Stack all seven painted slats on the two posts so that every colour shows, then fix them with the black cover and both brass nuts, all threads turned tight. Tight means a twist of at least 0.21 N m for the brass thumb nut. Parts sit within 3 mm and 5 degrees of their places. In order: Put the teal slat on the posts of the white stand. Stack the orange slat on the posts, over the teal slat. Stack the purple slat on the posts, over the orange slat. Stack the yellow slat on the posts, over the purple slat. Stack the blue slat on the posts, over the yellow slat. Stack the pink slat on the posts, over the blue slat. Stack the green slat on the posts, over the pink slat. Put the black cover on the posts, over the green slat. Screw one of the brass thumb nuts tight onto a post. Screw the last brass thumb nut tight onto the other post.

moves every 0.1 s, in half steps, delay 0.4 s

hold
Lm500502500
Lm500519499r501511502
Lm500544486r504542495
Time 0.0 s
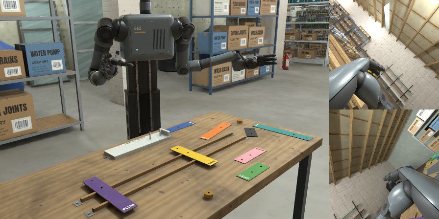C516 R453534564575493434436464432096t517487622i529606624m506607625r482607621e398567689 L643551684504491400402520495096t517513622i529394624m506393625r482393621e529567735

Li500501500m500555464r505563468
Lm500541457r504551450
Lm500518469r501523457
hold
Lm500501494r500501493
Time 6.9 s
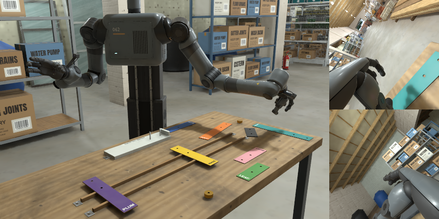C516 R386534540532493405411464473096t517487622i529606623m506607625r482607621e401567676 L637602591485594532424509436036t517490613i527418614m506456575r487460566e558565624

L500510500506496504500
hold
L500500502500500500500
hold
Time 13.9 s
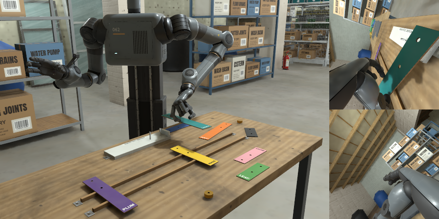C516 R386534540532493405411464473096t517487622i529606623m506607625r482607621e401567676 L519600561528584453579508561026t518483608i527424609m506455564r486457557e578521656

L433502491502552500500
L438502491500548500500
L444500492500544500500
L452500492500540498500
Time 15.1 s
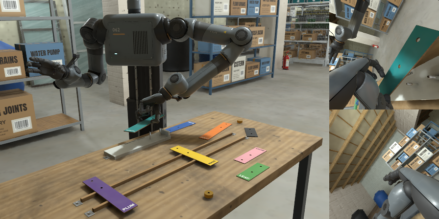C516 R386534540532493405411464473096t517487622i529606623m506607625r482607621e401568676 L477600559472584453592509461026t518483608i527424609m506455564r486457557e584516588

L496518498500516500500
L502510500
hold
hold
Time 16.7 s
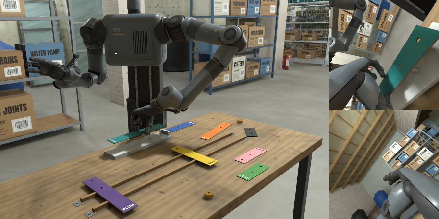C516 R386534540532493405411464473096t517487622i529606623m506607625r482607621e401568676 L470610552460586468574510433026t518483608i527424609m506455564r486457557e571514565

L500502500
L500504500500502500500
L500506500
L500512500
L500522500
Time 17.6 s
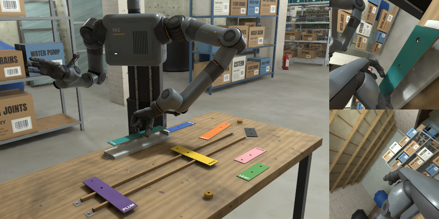C516 R386534540532493405411464473096t517487622i529606623m506607625r482607621e401568676 L470612552459586468573510433026t518483608i527424609m506455564r486457557e570516565

L500510498
L500504500
hold
hold
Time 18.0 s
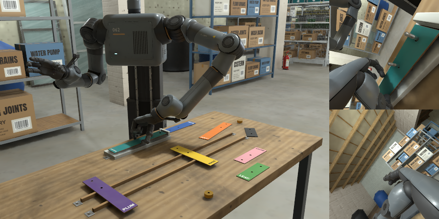C516 R386534540532493405411464473096t517487622i529606623m506607625r482607621e401568676 L470620552459586468573510433026t518483608i527424609m506455564r486457557e569523565

L500500500t501492499i499508498
L500498500t501500500i500501500
L500496500t500501500i500499500
L500490500t500502500i500498500
L500480500t499503500i500497500
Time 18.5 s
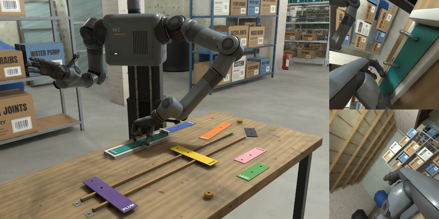C516 R386534540532493405411464473096t517487622i529606623m506607625r482607621e401568676 L470621552460586468573510433026t518483608i527424609m506455564r486457557e569524566

L502466502t500506504i501494505m500501505r500502504
L508436505500498500500m500502507r500501505
L521416510500498502500t500503503i500497503m500502507r500501505
L552434524498498502500t500501502m500500506r500501506
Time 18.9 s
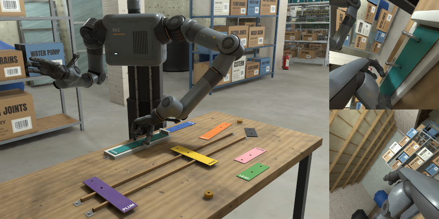C516 R386534540532493405411464473096t517487622i529606623m506607625r482607621e401568676 L470619552459586468573510433028t518484608i527423610m506455564r486457557e569523565

L583462540496496502500m500499504
L599484548496494504500m500499503r500501504
L603496548496494504500
L601502548496496504500
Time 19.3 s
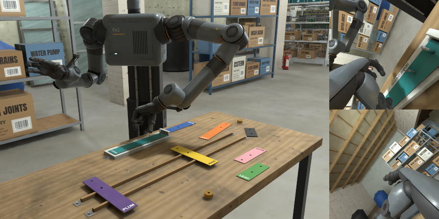C516 R385534540532493405411464473096t517487622i529606623m506607625r482607621e401568676 L473605553459585467574510434035t518489612i527418614m506457571r487459562e573512567

L599504546498496502500
L597502545498496502500
L599502546496496502500
L599504548496496502500
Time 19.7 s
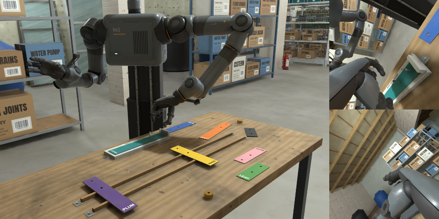C516 R386534540532493405411464473096t517487622i529606623m506607625r482607621e401568676 L495601564459583463577510437036t518489613i527418614m506456574r487460567e585501587

L599504548496494502500
L599502548496494502500
L599502546496496502500
L599504546496496502500
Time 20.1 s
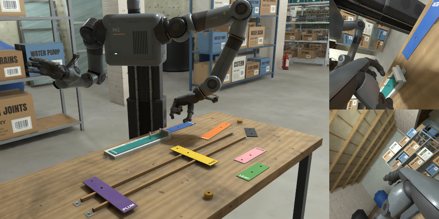C516 R385534540532493405411464473096t517487622i529606623m506607625r482607621e401568676 L516601573459581459579510440036t518489613i527418614m506456575r487460567e586487599

L597506545498496504500
L599514546498494504500
L591526543496494502500
L560542529496496502500
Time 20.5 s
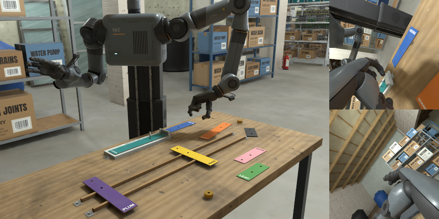C516 R385534540532493405411464473096t517487622i529606623m506607625r482607621e401568676 L538601584459579454581509443036t518489613i527418614m506456575r487460567e584478603

L529552514
L510546505498498500500
L502536500
L498520500500498498500
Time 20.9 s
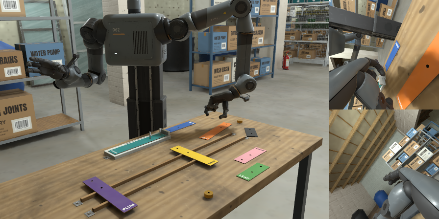C516 R386534540532493405411464473096t517487622i529606623m506607625r482607621e401568676 L559605593459577450584509446036t518489613i527418614m506456575r487460567e585481603

hold
hold
hold
L498516504
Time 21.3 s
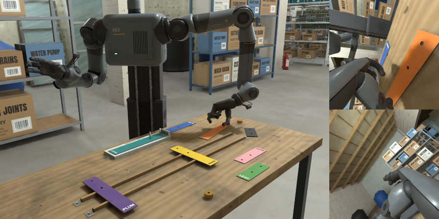C516 R386534540532493405411464473096t517487622i529606623m506607625r482607621e401568676 L561615594459576449584509447036t518489613i527418614m506456575r487460567e588491602

L497532508500498502500e503532488
L499532508
L500526502
L500518502
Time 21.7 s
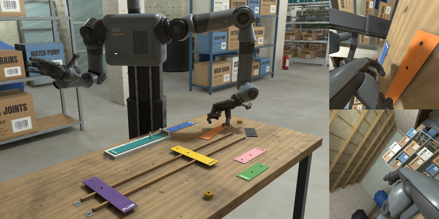C516 R386534540532493405411464473096t517487622i529606623m506607625r482607621e401568676 L561615594460576449584509447036t518489613i527418614m506456575r487460567e588492602

L498512500
hold
hold
hold
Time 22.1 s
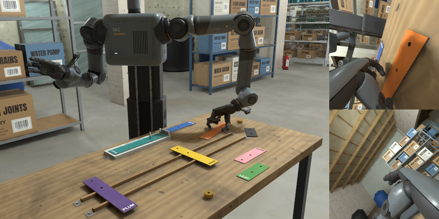C516 R386534540532493405411464473096t517487622i529606623m506607625r482607621e401567676 L560622596459575448585510448036t518489613i527418614m506456575r487460567e588498600

L500504500t500497496i500503496
Lt500492495i499509495
L500504500t501488495i499512496
L500504500t500499500i500501500
Lt501496498i500504498m500500498r500500498
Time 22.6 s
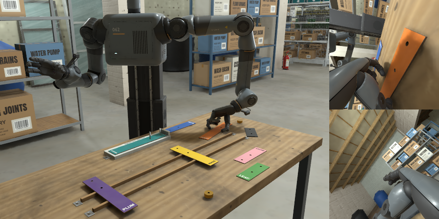C516 R385534540532493405411464473096t517487622i529606623m506607625r482607621e401567676 L560623596460575448585509448036t517489613i527418614m506456575r487460567e588500600

Lt501493498i499507497m500500497r500500497
Lt501492498m500500497
Lt501490497i499509497m500500497r500500497
Lm500500497r500500497
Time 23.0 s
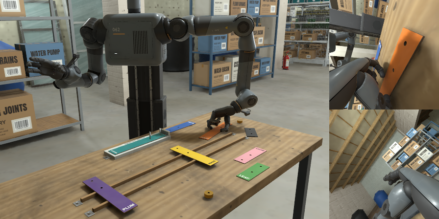C516 R386534540532493405411464473096t517487622i529606623m506607625r482607621e401567676 L561623596460575448585510448026t517483609i527425610m506456575r487460567e588501600

Lm500500497r500500497
Lt501488497i499511496m500500497r500500497
L500496500t502486496i499514495m500500497r500500497
L500486500t502485496m500500497
L500448500m500500497r500499498
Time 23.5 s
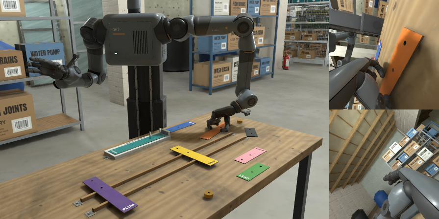C516 R386534540532493405411464473096t517487622i529606623m506607625r482607621e401567676 L560624596460576448585510448026t516483608i527425609m506456569r487460562e588501599

L496412500500502500500
L475404492500504500500
L447418480500506500500m500499499r500499499
L422446470500506500500
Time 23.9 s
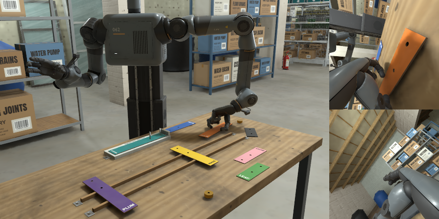C516 R386534540532493405411464473096t517487622i529606623m506607625r482607621e401567676 L560621596460576448585510448026t516483608i527425609m506456566r487460559e588499600

L407470463500506502500
L403486460500506502500
L401496462500506500500
L399498462500506500500
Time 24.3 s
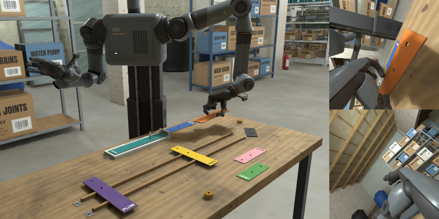C516 R385534540532493405411464473096t517487622i529606623m506607625r482607621e401567676 L552602593459576450583509445026t515483608i527425609m506455564r487458557e585480604

L399498462500506500500
L401498462
L401498462500504502500
L399498462498506502500t504486497r500499499
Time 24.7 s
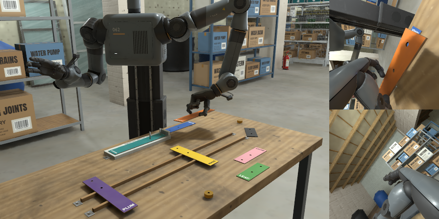C516 R386534540532493405411464473096t517487622i529606623m506607625r482607621e401567676 L530600584457576452581509442026t515483608i527425609m506455564r487458557e584478604

L399498460498506500500
L401498460500504500500
L399498462500504500500
L399500462500506500500
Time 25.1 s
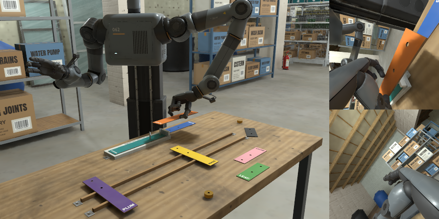C516 R385534540532493405411464473096t517487622i529606623m506607625r482607621e401567676 L508600576454576453578509438026t515483608i527425609m506455564r487458557e586485600

L403502462
L418506468500504500500
L438510475
L465520487500502502500
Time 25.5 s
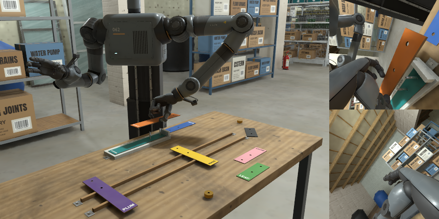C516 R386534540532493405411464473096t517487622i529606623m506607625r482607621e401567676 L485600567452576455576509435026t517483608i527425609m506455564r486457556e586501591

L486524497500502502500
L500516502
L502506500
hold
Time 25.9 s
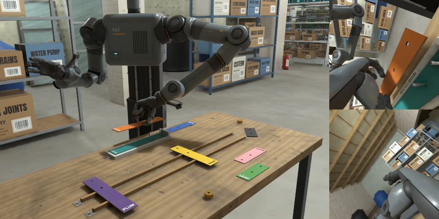C516 R385534540532493405411464473096t517487622i529606623m506607625r482607621e401567676 L469602561451576457574509433026t517483608i527425609m506455564r486457556e579514577

hold
L505504490
L510508479502500498500
L512512473504498496500
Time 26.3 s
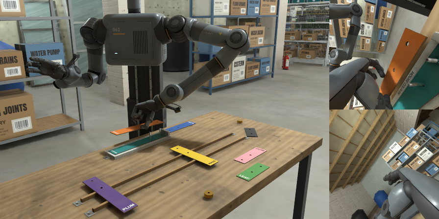C516 R386534540532493405411464473096t517487622i529606623m506607625r482607621e401567676 L468605561451576457573510432026t517483608i527425609m506455564r486457556e578518576

L512512473504498498500
L510514479
L505512488e491498487
L502508496
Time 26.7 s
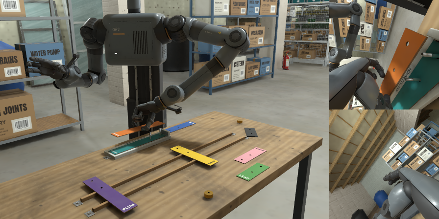C516 R386534540532493405411464473096t517487622i529606623m506607625r482607621e401567676 L470607557451577458573510433026t517483608i527425609m506455564r486457556e577516574

L500506500
hold
hold
hold
